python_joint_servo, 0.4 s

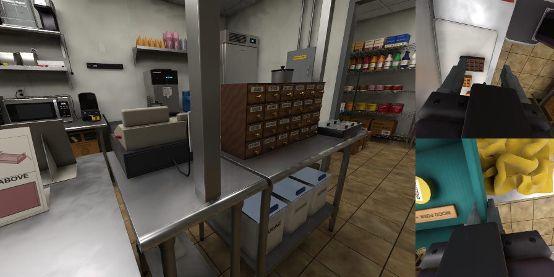R joints 22 -4 78 87 28 10 -49, 361 -291 121, 20 1 -98, 0 -100 -1, 13. L joints -18 19 32 104 1 25 -74, 391 82 183, 0 -1 -100, -100 0 0, 66. Torso joints 808. Base. Camera 1579 1060 382, -79 54 -28, 57 82 -3
right.servo_j([0.386, -0.076, 1.353, 1.517, 0.494, 0.181, -0.864])
right.gripper.move(0.013)
left.servo_j([-0.306, 0.333, 0.550, 1.809, 0.024, 0.443, -1.286])
left.gripper.move(0.066)
torso.move(0.808)
base.move(0.000, 0.000, 0.000)

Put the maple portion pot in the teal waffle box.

right.servo_j([0.388, -0.087, 1.363, 1.512, 0.503, 0.188, -0.874])
right.gripper.move(0.007)
left.servo_j([0.034, 0.399, 0.597, 1.790, -0.004, 0.352, -1.601])
left.gripper.move(0.068)
